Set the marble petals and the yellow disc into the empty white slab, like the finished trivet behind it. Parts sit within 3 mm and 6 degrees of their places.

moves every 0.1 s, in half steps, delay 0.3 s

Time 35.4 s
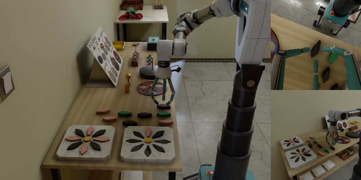C529 R529688559500600500479500402044t500472700i525514699m475514699e567608642

R503532497
R502530499
R502522499
hold
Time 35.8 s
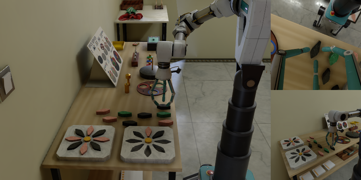C529 R529691558500600500479500402044t500472700i525514699m475514699e567609641

hold
hold
hold
Rt500504499i498499500m502499500
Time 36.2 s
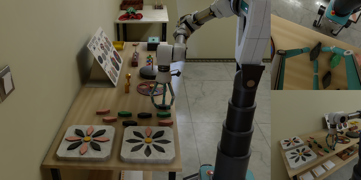C529 R529694559500600500479500402044t500472700i525514699m475514699e567611641

Rt500506500i496498500m504498500
Ri496498500
Rt500505500i496498500m504498500
Rt500506500i496498500m503498500
Rt500501500i496497500m504498500
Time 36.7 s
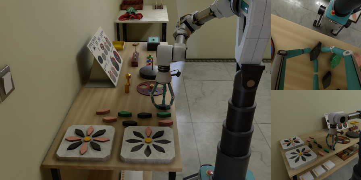C529 R529694559500600500479500402036t500477700i521512699m479513699e567611641

Rt500504498i495496498m505497498
Rt500510496i487492495m512492496
Rt500518494i481488492m519488493
Ri481488493
R501494496i483487493m518488493
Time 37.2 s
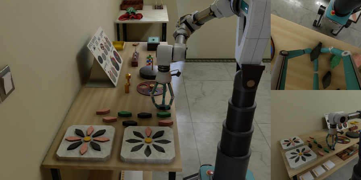C529 R529694559500600500479500402031t500479699i519511699m481512699e567611641

R501484496i484487494
R500470494m516487494
R492456481502504501500
R483448464502510501500
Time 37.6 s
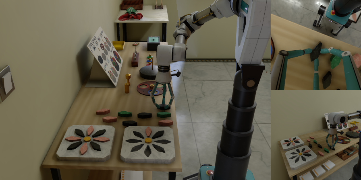C529 R529694558500600500479500402028t500480699i516511698m483512699e567610641

R468450434500520500500e444500452
R456456410500528500500
R446464391501532502500i485486494m516486494
R442474383501536504500
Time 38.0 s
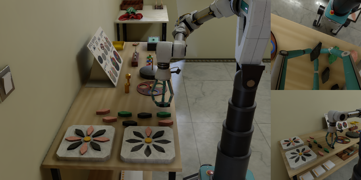C529 R527687555499600500476500403028t500480699i516511698m483511699e563610637

R441480381503536505500
R441486381503538505500
R441490379503538505500i485486494m515486493
R441494379502538507500
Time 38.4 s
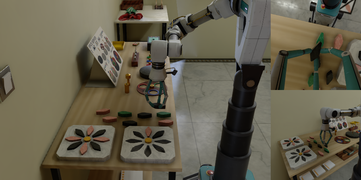C529 R518682539499600501459500409028t500479699i517511698m483511699e550613621

R441496379502536507500
R441500381502536507500
R445506386503534505500i486485494m514485494e468498378
R450510398503532505500e476494388
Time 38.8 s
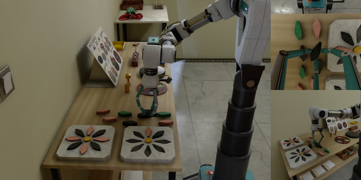C529 R508681520497600503441501419028t500479699i517511699m483511699e542616600

R459514419501526504500
R470518440501518504500
R484514465
R494508482499504502500
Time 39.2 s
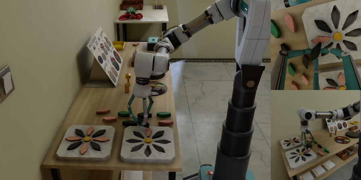C529 R499682503496600506427501432028t500479699i517510699m483510699e537616581

hold
hold
hold
R500506500500504500500i487486494m513485493
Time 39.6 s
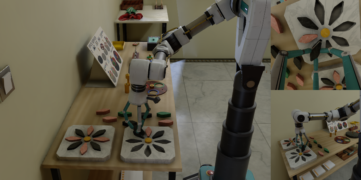C529 R496685497495600506423500436028t500479699i517510699m483510699e537616576

R499512502500508500500
R502516501
R502516499
R503512497
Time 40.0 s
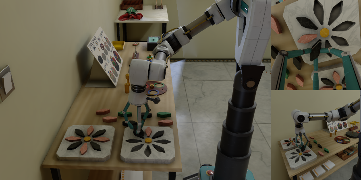C529 R496686497495600506422500437028t500479699i517510698m483510698e538616576

R505510495i488486494m513485494
R503508495498500499500
R502510499495500497500
R499510502491500494500
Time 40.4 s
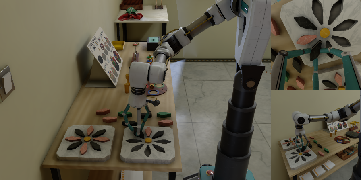C529 R496688497495600506421500439028t500479699i517510698m483510698e538617576

R497508503490500491500
R498504501492500492500
Ri489486495m512485494
hold
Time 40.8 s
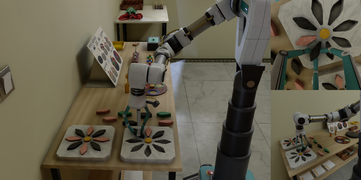C529 R496690497498600502421500439028t500478699i517509698m483510698e539618577

hold
hold
R502500499t500510498i494493498m506493498
R502502499t500501500i500500501m500500501
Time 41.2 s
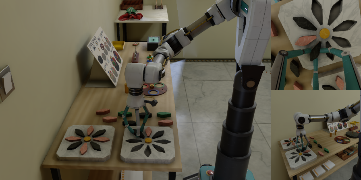C529 R496690497500600500421500439028t500478699i517509698m482510698e539618578

Rt500499500i501500500m499500500
Rt500498500i501500500m499500500
Rt500498499i502500499m498500499
Rt500497500i503501500m497501500
Rt500495500i504502500m496501500
Ri504502500m498501500
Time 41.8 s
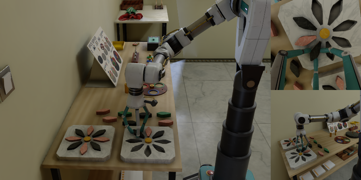C529 R496691497500600500421500439032t500476699i519511699m481511699e539619578

Rt500496501i504502500
R501498498
R501484498i500499500
R500470500t500498500i499499500
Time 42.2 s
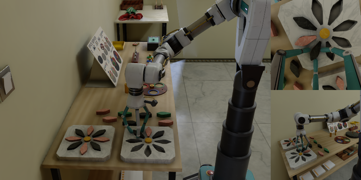C529 R496691497500600500421500439040t500472699i522512698m478512699e539619578

R489454510499492502500i499500500
R477448523500482500500t500501500i501501501m499501501
R456454542500468500500m498501501
R440464556500456500500t500501500i501501501m498501501
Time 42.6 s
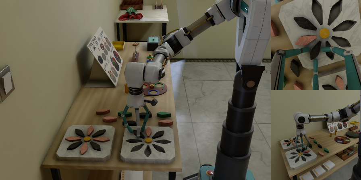C529 R496688497500600500421500439041t500470700i523512698m478512699e539617578

R431478566500448500500m499501500
R425486571500446500500i500501500
R425496571500444500500
R423502571500444500500
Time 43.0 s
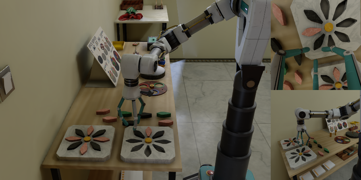C529 R489682504500600500433500426043t500472700i524514700m476513700e535611584

R423508573500444500500
R425512571500446500500
R428516568502448501500e487468509
R436520562501452502500
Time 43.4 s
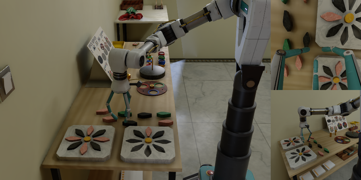C529 R476681515500600500459500409044t500472700i524514700m476514699e533606589

R448524548501460502500
R464526536499472502500
R478518521500482500500
hold
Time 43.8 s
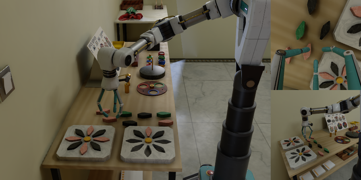C529 R465684527500600500486500401044t500472700i524514700m476514699e531602590

R498502501
hold
hold
R502512499
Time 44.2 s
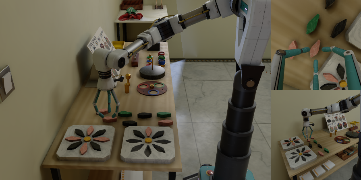C529 R461687530500600500496500400044t500472700i524514700m476514699e531601589

R503524497
R503532497
R502532499
R502522499499498502500
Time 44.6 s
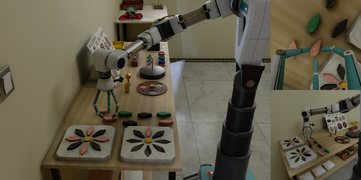C529 R461689530500600500496500400044t500472700i524514700m476514699e531602589

hold
hold
hold
hold
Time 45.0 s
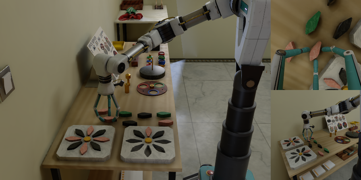C529 R461693530500600500497500400044t500472700i524514700m476514699e532604588

Rt500505500i496497500m504498500
hold
Rt500505500i496497500m504498500
Rt500505500i495498500m504498500
Rt500505500i495498500m504498500
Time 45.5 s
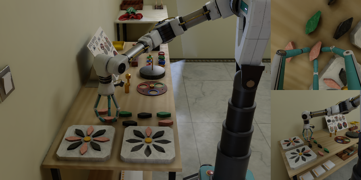C529 R461694530500600500497500400037t500475700i521512700m479512699e532604588

Rt500501500i499500500m500499500
Rt500506498i492494497m508495497
Rt500513496i485490494m516490494
Rt500517494i480487492m521487492
Rt500517494m519488493
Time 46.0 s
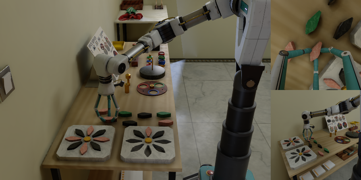C529 R461694530500600500497500400032t500478700i519512700m480512700e532604588

R502490499i483487493m517487493
R502476499
R507460489i484486493m516486493
R517446474502502501500
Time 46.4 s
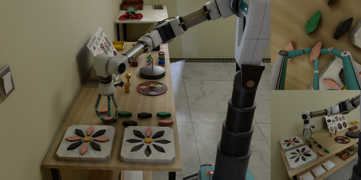C529 R461694530500600500497500400027t500479699i516511699m484512699e532604588

R537442446
R557446416501504502500e493492486
R574458391501504504500e496500474
R584470379500506506500i485485493m515486493
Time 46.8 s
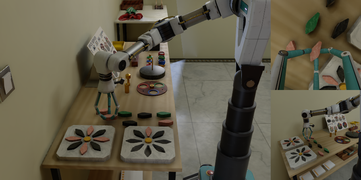C529 R462688528499600500497500400027t500479699i516511699m484511698e531602589

R585480374500506506500
R588490372500506506500
R584498377
R580506385498504506500
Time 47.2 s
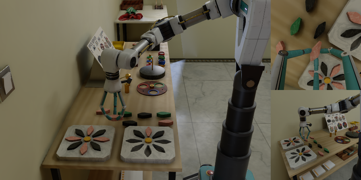C529 R473681512497600500494500400027t500478699i516510699m484511698e531603584

R567512404498504506500m514486494
R553520423499504504500
R534518449
hold
